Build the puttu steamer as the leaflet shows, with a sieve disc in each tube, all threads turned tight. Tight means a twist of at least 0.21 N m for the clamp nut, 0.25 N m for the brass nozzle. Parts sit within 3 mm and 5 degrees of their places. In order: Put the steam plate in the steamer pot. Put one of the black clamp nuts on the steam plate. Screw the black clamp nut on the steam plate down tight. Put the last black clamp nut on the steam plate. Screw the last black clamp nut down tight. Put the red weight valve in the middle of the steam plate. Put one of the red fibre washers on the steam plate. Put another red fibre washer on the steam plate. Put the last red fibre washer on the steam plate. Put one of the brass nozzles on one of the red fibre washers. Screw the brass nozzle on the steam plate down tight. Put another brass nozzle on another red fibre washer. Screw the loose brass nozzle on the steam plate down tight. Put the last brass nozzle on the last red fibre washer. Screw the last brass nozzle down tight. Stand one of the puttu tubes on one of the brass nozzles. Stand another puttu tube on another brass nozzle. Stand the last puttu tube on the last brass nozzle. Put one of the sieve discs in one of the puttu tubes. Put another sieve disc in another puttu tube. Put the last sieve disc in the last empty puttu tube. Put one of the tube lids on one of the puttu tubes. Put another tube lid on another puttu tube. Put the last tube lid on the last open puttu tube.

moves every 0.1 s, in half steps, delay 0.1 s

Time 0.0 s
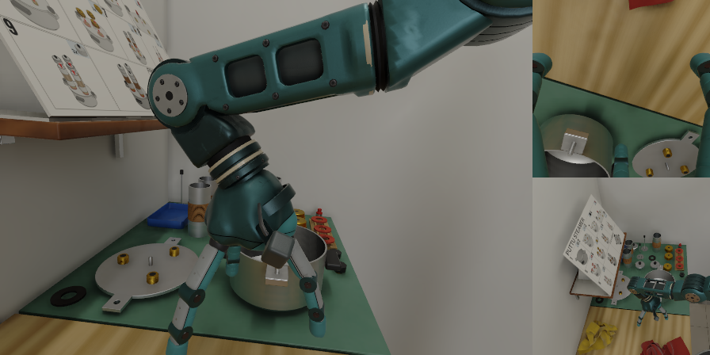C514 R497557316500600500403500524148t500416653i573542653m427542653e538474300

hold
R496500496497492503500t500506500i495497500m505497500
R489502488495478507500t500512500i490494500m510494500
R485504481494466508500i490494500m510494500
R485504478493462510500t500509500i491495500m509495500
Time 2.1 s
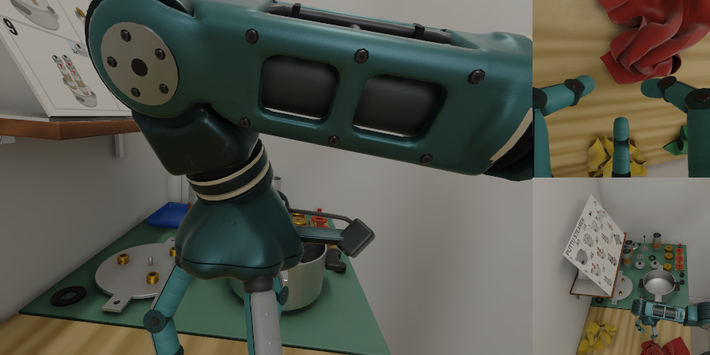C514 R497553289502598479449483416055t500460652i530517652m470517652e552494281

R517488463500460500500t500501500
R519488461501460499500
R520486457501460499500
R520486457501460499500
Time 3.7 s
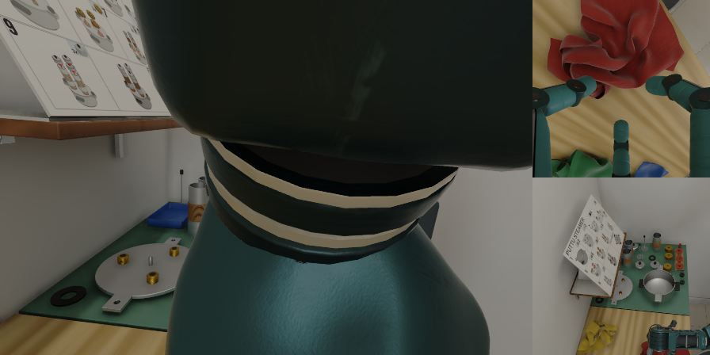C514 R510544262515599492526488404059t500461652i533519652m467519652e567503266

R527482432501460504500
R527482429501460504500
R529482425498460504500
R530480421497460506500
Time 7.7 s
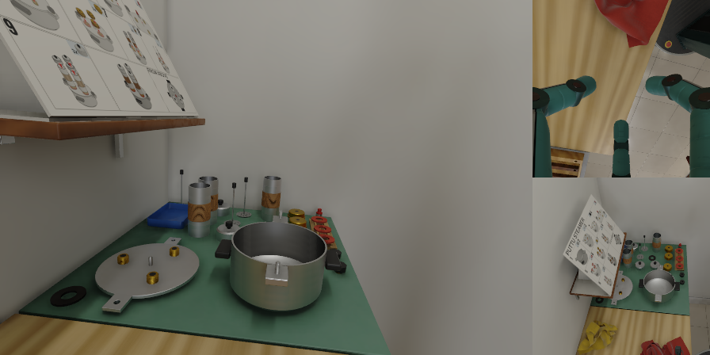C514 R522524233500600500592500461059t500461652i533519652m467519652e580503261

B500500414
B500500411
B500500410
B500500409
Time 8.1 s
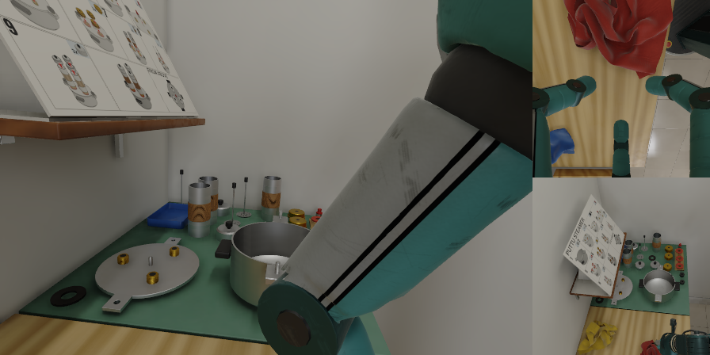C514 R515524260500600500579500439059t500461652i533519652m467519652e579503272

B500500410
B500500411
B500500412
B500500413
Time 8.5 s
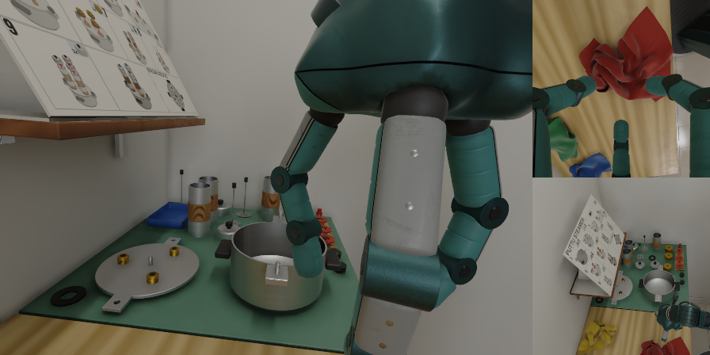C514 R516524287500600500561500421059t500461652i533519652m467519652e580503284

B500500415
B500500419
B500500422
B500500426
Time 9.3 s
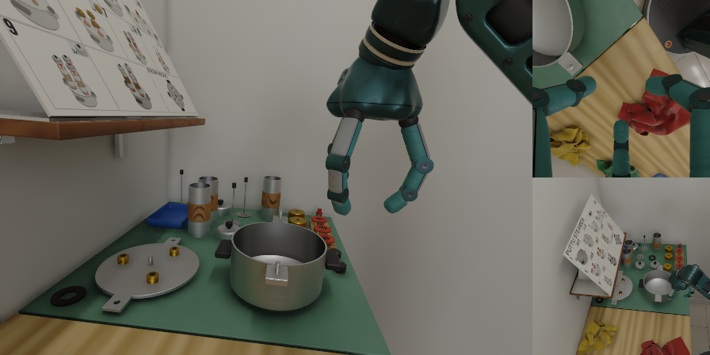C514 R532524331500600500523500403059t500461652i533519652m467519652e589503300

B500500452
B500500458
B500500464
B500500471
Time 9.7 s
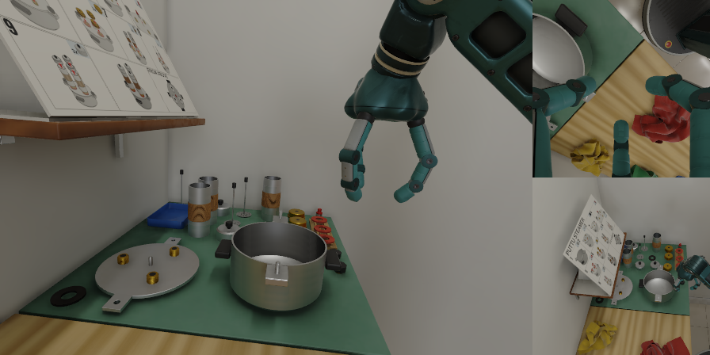C514 R540524342500600500511500401059t500461652i533519652m467519652e593503305

R499500499 B500500478
B500500486
B500500493
B503500498
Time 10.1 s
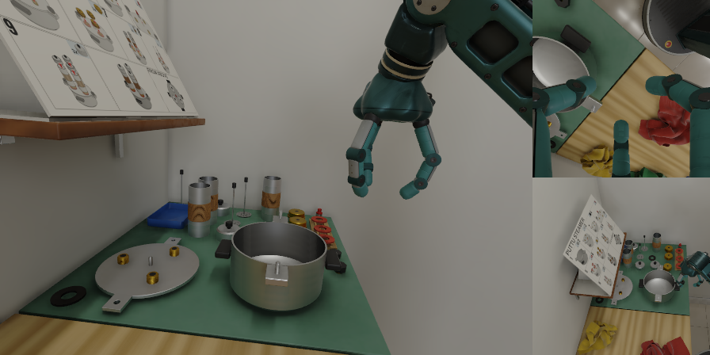C514 R543524346500600500506500400059t500461652i533519652m467519652e595503306

B510500500
R500500500 B521500500
B531500500
R503502508499500501500 B541500500
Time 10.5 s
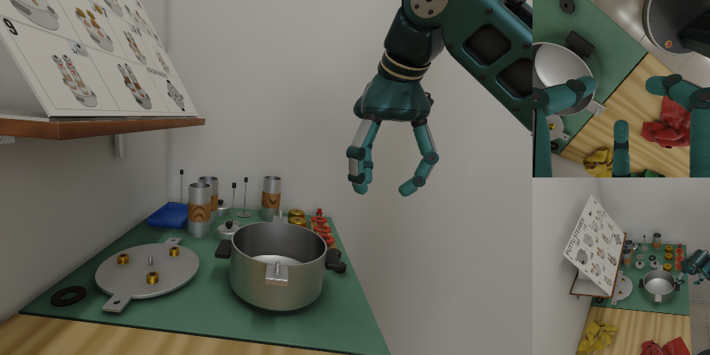C514 R545524351501600501506501400059t500461652i533519652m467519652e597503313

B550500501
B558500501
B564500500
B568500500
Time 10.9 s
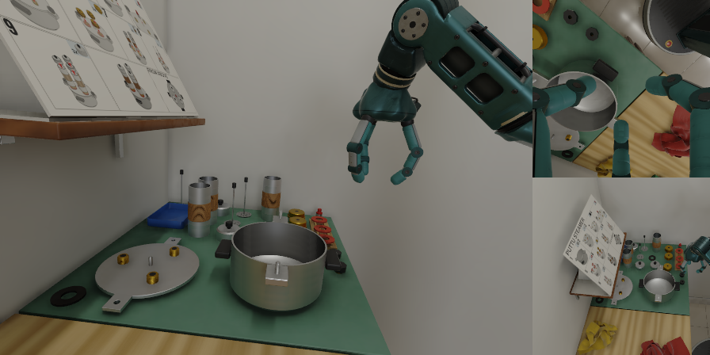C514 R552524374500600500506500400059t500461652i533519652m467519652e604503335

B571500500
B573500500
B572500500
B570500500
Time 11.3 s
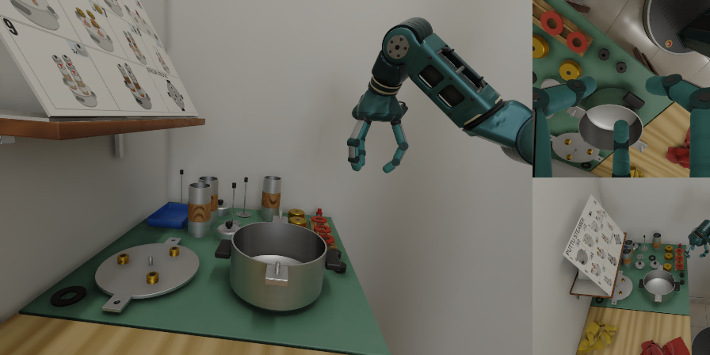C514 R560525403500600500506500400059t500461652i533519652m467519652e612503363

B566500500
B561500500
B554500500
B546500500
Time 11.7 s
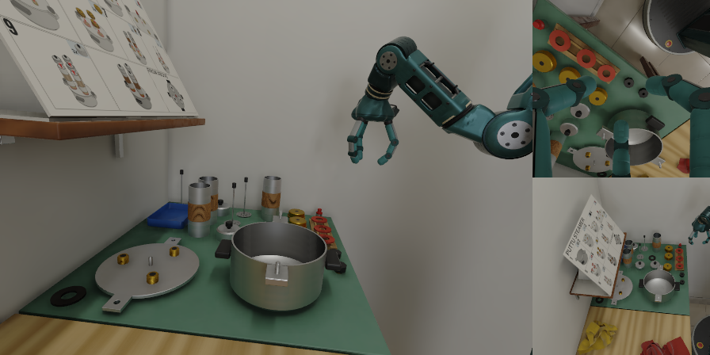C514 R568525427500600500506500400059t500461652i533519652m467519652e619503387

B537500500
B527500500
B517500500
B506500501
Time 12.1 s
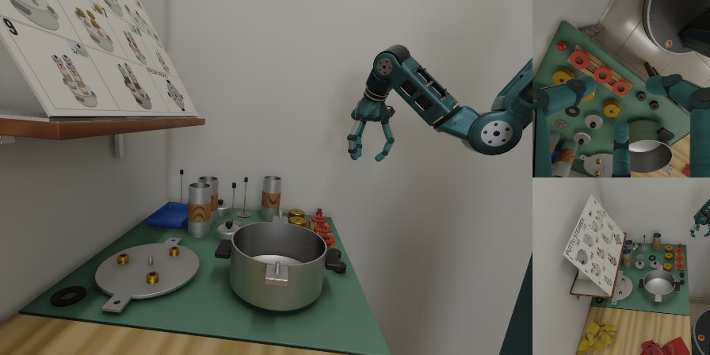C514 R571525439500600500506500400059t500461652i533519652m467519652e623503399

B501500504
B500500510
B501500517
B502500523
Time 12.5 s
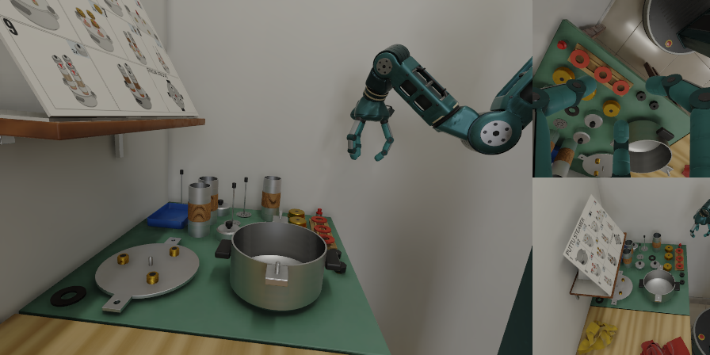C514 R569524436500600500509500400059t500461652i533519652m467519652e622503398

B503500529
B504500535
R499500499 B504500542
B505500547
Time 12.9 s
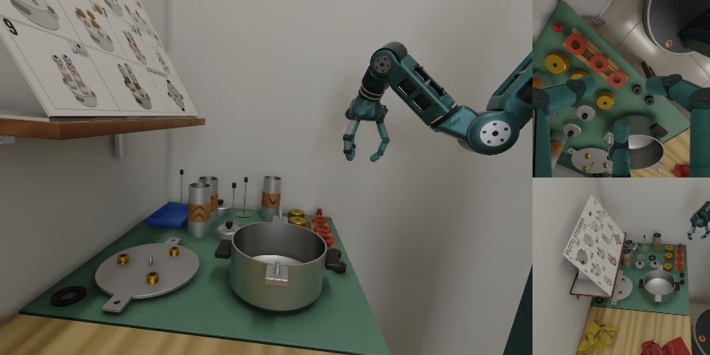C514 R563525430500600500518500402059t500461652i533519652m467519652e619503397

B506500553
B506500557
B506501562
B507501567
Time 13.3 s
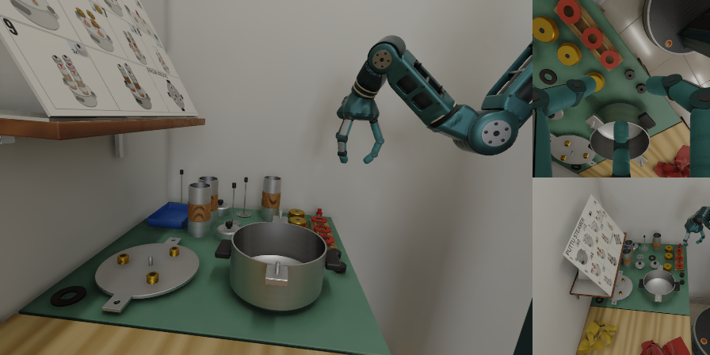C514 R554524417500600500534500406059t500461652i533519652m467519652e615503393

B508501571
R499498498 B508501575
R499500498500498500500 B508501578
B508501582
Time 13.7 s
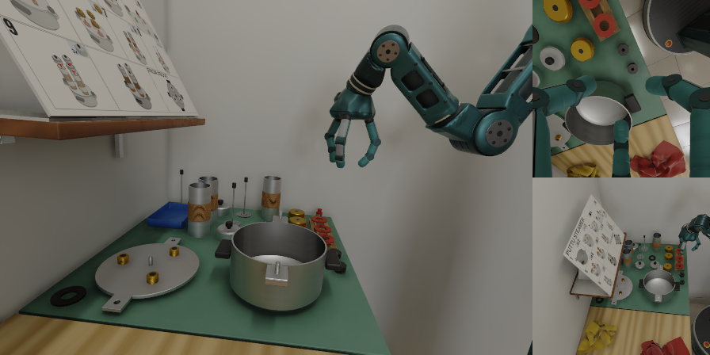C514 R546524398500600500553500415059t500461652i533519652m467519652e610503388

B509501584
B509501586
B509501588
B509501589
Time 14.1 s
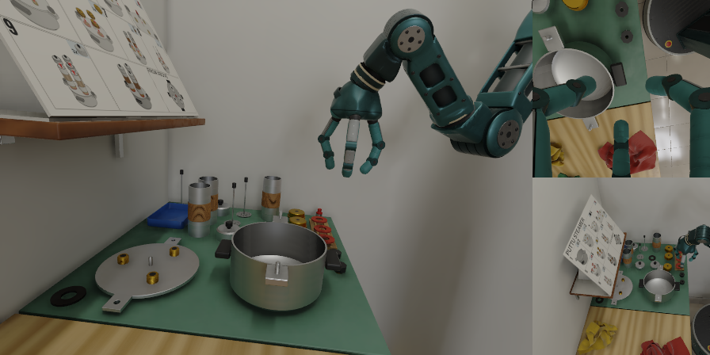C514 R542524375500600500573500431059t500461652i533519652m467519652e607503381

B510501590
B510501591
B509501591
B509501590
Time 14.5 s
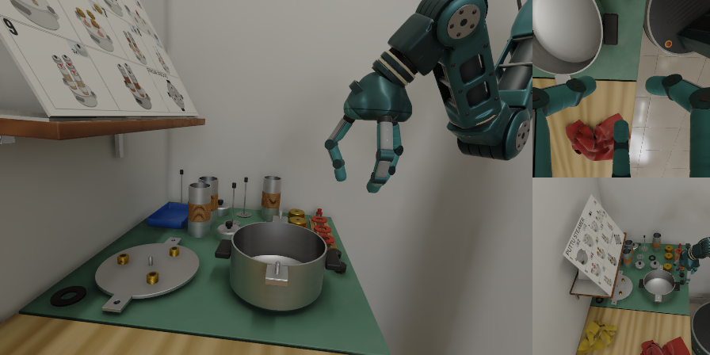C514 R543525350500600500588500452059t500461652i533519652m467519652e605503373

B509501589
B509501588
B509501585
B509501583
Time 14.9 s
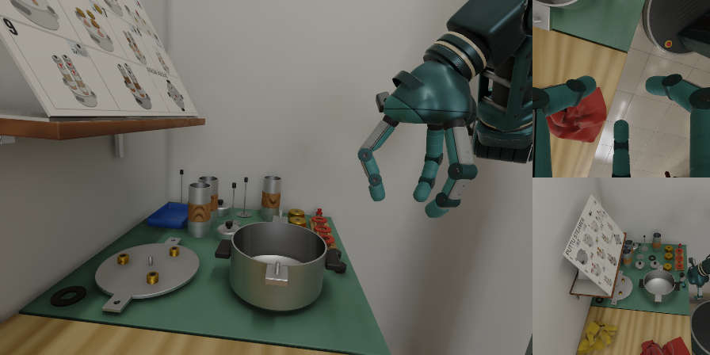C514 R551524327500600500597500476059t500461652i533519652m467519652e605503364

B508501580
B507501577
B507501574
B507501570
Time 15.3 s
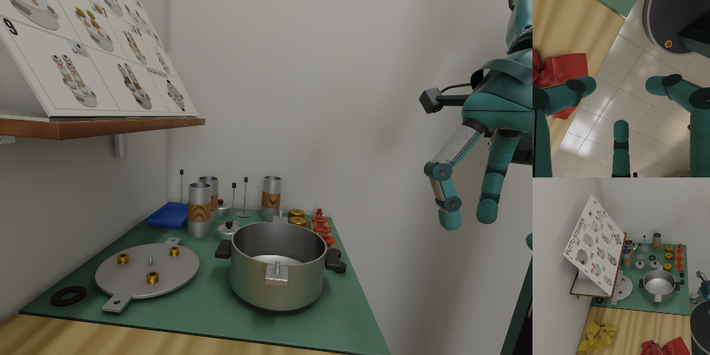C514 R563524309500600500600500498059t500461652i533519652m467519652e607503357

B507501566
B506501561
B506501555
B505501551
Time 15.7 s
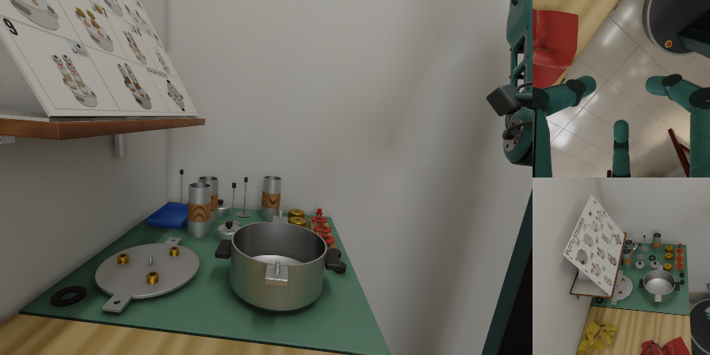C514 R574525297500600500599500516059t500461652i533519652m467519652e609503352

B505501545
R498498501 B504501539
B503501533
B502501527
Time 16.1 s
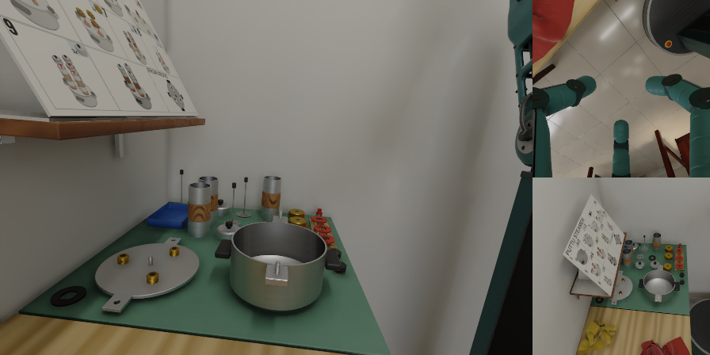C514 R582524290500600500597500526059t500461652i533519652m467519652e611503349

B502501522
R501500502500502500500 B502501515
R498500501 B501501509
hold
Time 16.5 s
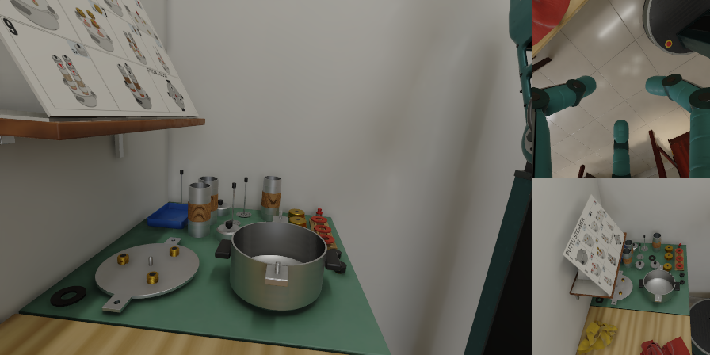C514 R587524288500600500595500531059t500461652i533519652m467519652e612503347

hold
hold
B500500500 E507500
E529500
E557499
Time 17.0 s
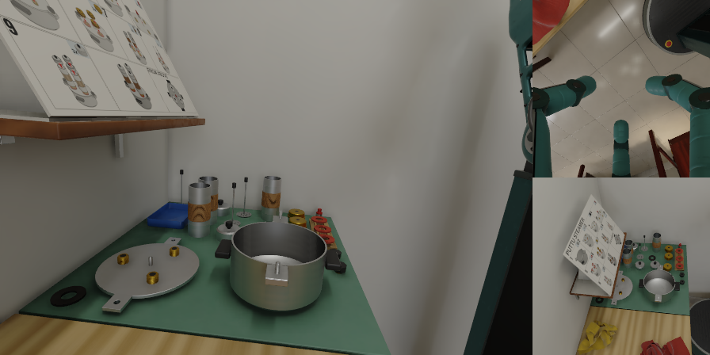C514 R587524287500600500595500531059t500461652i533519652m467519652e612503347

E579499
E579499
E557499
hold
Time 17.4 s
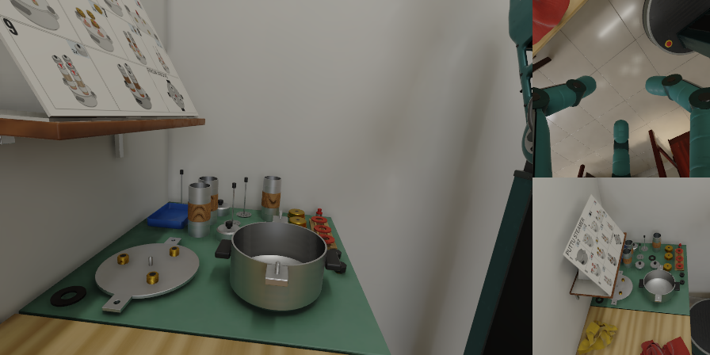C514 R586524287500600500595500531059t500461652i533519652m467519652e612503347

hold
hold
hold
hold
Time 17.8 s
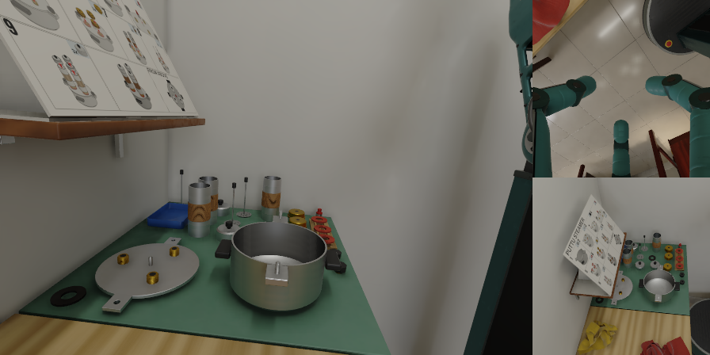C514 R586524287500600500595500531059t500461652i533519652m467519652e612503347

hold
R487504517500502500500t500502500i499499500m501499500
R471508533500506500500t500504500i496498500m504498500
R451514557500512500500t500504500
R437516572500516500500
R431520579500516500500t500511497i486492496m514492496
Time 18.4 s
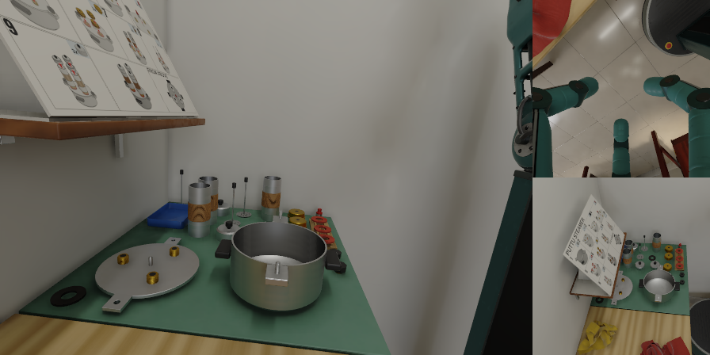C514 R579526295500600500597500525052t500465652i530517652m470517652e610506354

R429520579500516502500t500502500i498499500m502499500
R429520579500518502500t500509498i489494497m511494497
R429520579500518502500t500495502i506504502m494504502
R429522579502516500500
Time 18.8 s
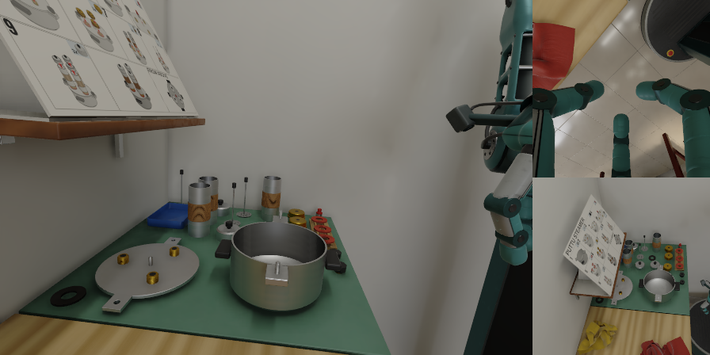C514 R565530312500600499599500513035t500472651i522513650m478513650e607509365

R429522579502514500500
R429520579500514502500
R431518579500514502500
R431520581500514502500
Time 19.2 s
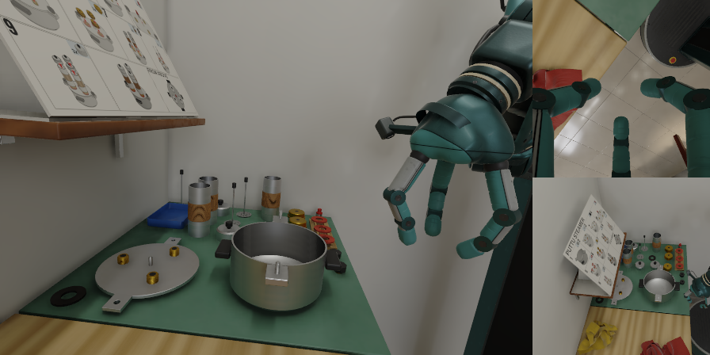C514 R550535328500600500600500503049t500467653i528516652m472516652e606510372

R429520579500514502500
R429520579500514502500
R429520579500514502500
R429520581500514500500
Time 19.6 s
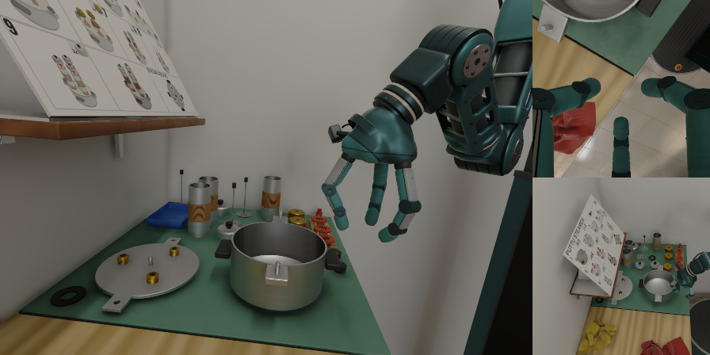C514 R536539345500600500600500493049t500467653i528516652m472516652e603510376

R431520581502514500500
R433520579502514502500
R436518576500514502500
R448514562500512502500
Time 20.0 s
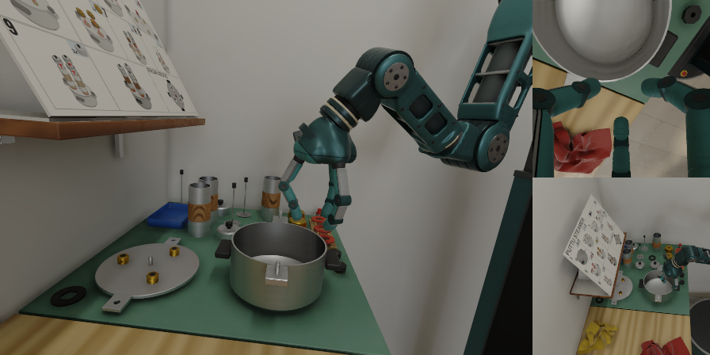C514 R521543361500600500599500483049t500467653i528516652m472516652e596509378

R465510545500510502500
R481506522
R495502507
hold
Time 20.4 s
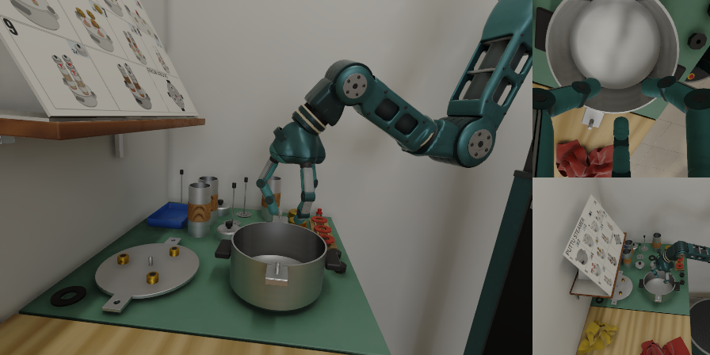C514 R515545369500600499597500477049t500467653i528516652m472516652e593508379

R502498500500502500500
hold
hold
R499482496503500506500t500503500i498499500m502499500
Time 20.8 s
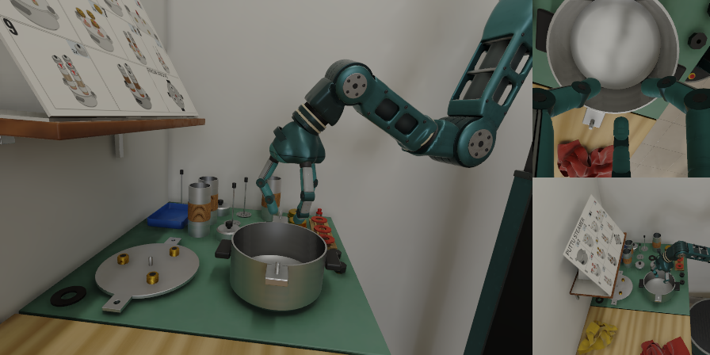C514 R515545369500600499597500477049t500467653i528516652m472516652e593508379

R498458490504500511500t500509500i493496500m507496500
R493432483507500517500t500507500i495497500m505497500
R486418480507502519500t500508497i490494496m510494496
R487426482507502515500t500502500i499499500m501499500
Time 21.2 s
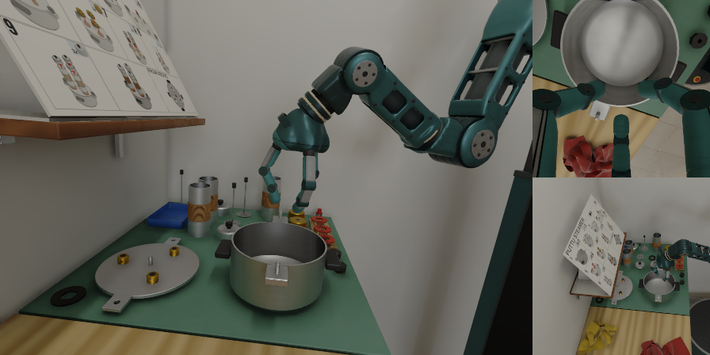C514 R514535367491600503597510477037t500474653i523514652m477514652e592508377

R492446487506502511500t500504500i497498501m503498501
R495472495505502505500t500502501i500500502m500500502
Ri497498501m503498501
Rt500509496i488493494m512493494
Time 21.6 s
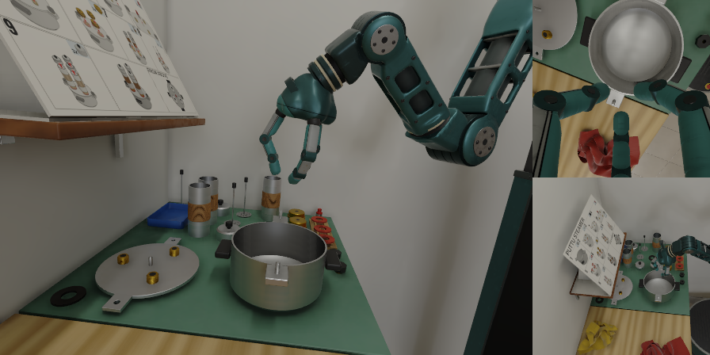C514 R512525365484598507595517476029t500478652i520512652m480512652e590507375

Rt500501500i499499500m501499500
Rt500505498i493496497m507496497 B501500500
Rt500496502i505503503m495503503 B510500500
B525500500
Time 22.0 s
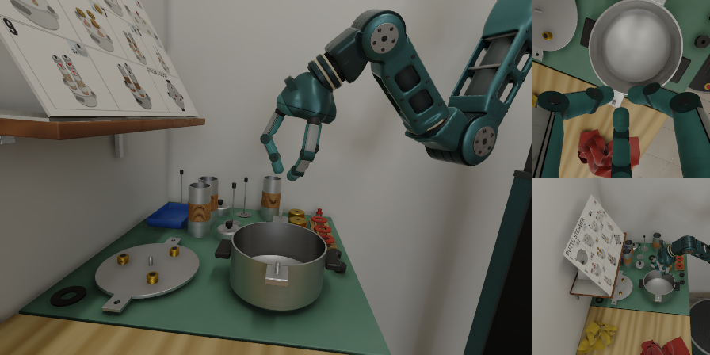C514 R512525365484598507595517476017t500482651i514508650m486508650e589507375

B540500498
B548500497
B549500497
B540500498
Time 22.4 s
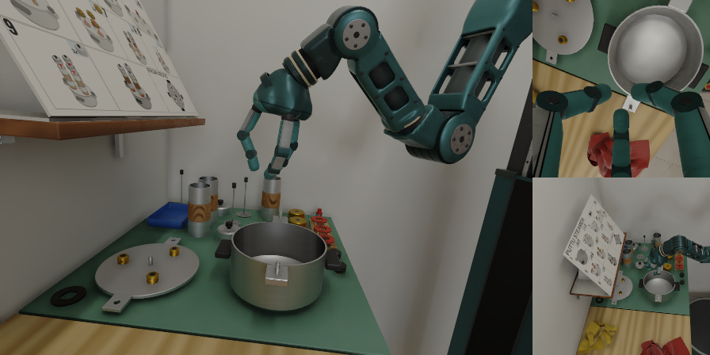C514 R495525365484598507596517476025t500479652i518511652m482511652e571507376

B524500498
hold
hold
hold
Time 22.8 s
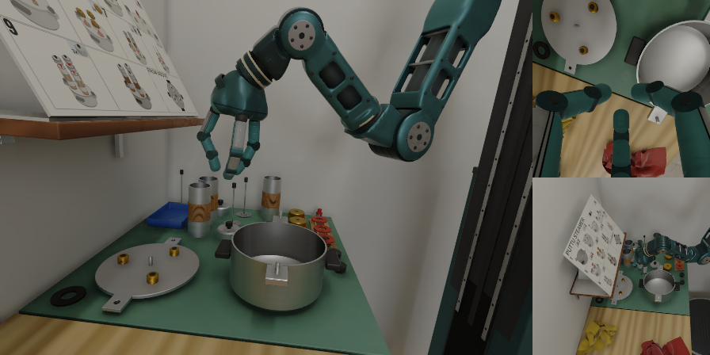C514 R486526367485599507595516475026t500479652i518511652m482511652e565507376

hold
hold
hold
hold
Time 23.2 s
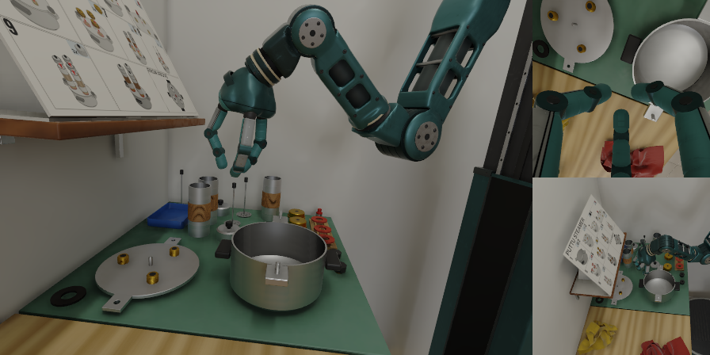C514 R486526366484599507595517475026t500479652i518511652m482511652e565507376

hold
hold
hold
hold
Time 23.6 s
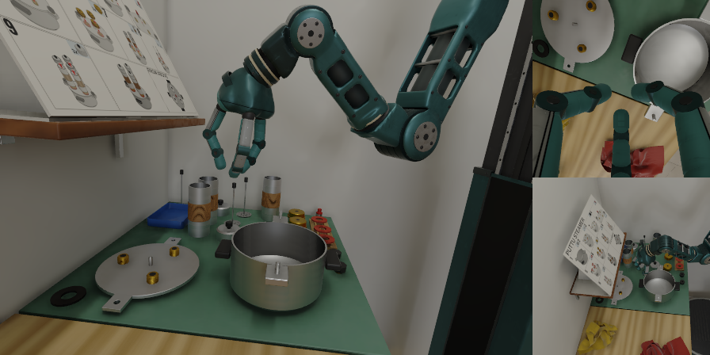C514 R487525366484598507595517475026t500479652i518511652m482511652e565507376

R496510501e500510500
R500524500e500524500
R502540500e502538500
R502552500e504544501
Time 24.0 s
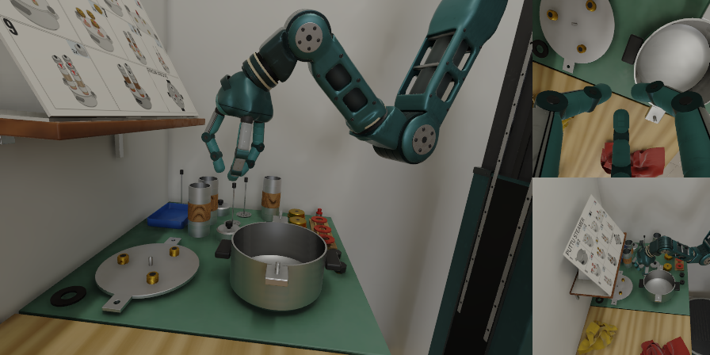C514 R487529366484599507595517475026t500479652i518511652m482511652e566511376

R500556500e504546501
R500550500e502546502
R498542500e500544500
R500540500e498542500
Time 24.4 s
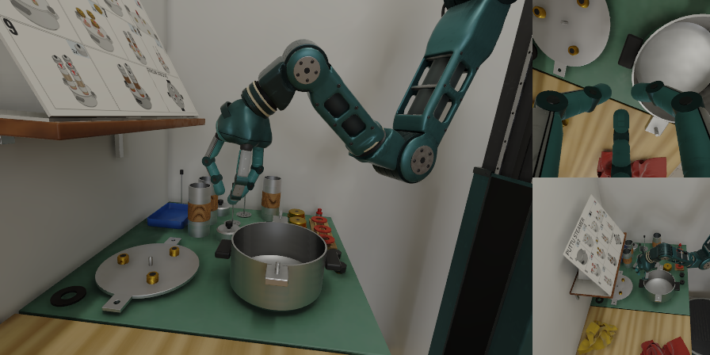C514 R487540366484599507595517475026t500479652i518511652m482511652e566520376

R500538500e498542498
R500530500e493542497
R500516500e493526497
R500504500
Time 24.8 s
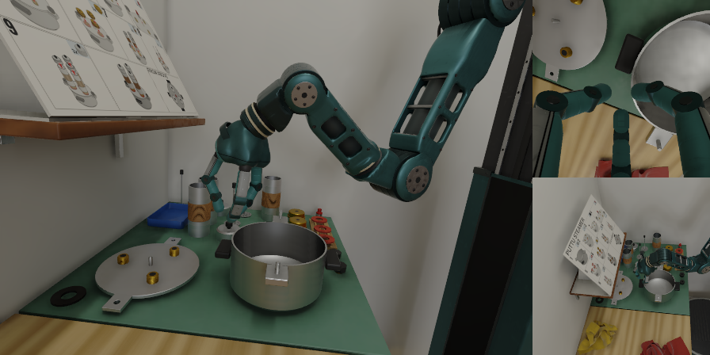C514 R487547366484598507595517475026t500479652i518511652m482511652e565528376

hold
hold
hold
R481508505499504504500
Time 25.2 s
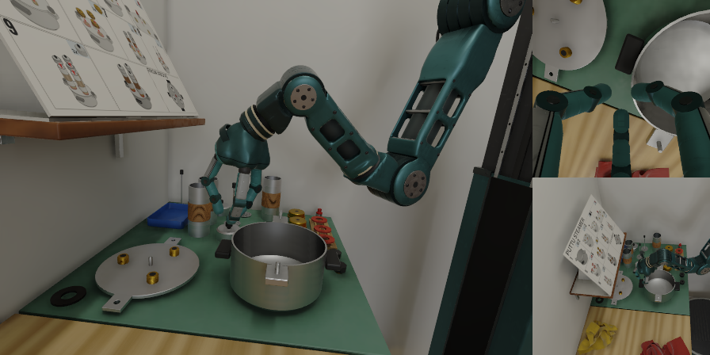C514 R487546366484598507595517475026t500479652i518511652m482511652e565528376

R457516512497508509500
R430532518498512513500
R414546521498512513500
R407556526498512513500
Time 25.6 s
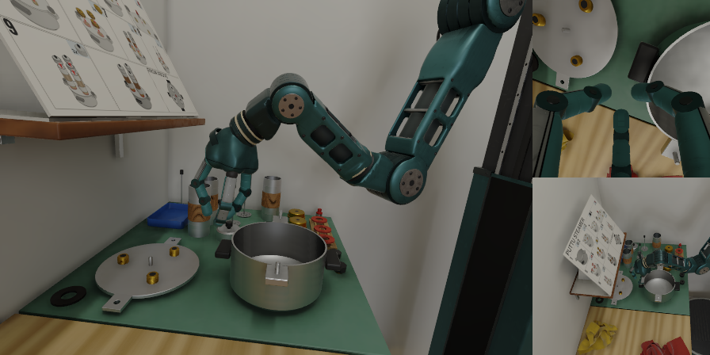C514 R476551369479597507593522469026t500479652i518511652m482511652e561526377

R406558529496514511500
R406558533495516509500
R409552534497516507500
R424540530497514505500
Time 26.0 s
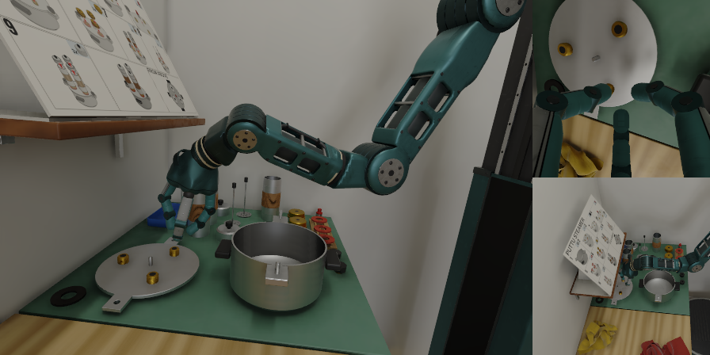C514 R457563375474596507588526460026t500479652i518511652m482511652e550521377

R445524520496510503500
R471510511
R490502504500502502500
hold
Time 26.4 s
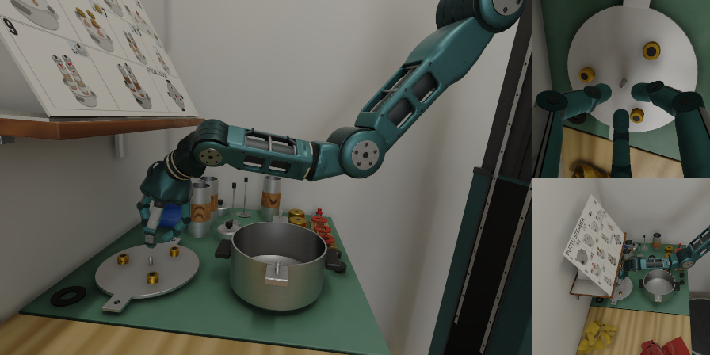C514 R447567379474596507585526454026t500479652i518511652m482511652e543516377

hold
R497518496
R493536497
R491544497
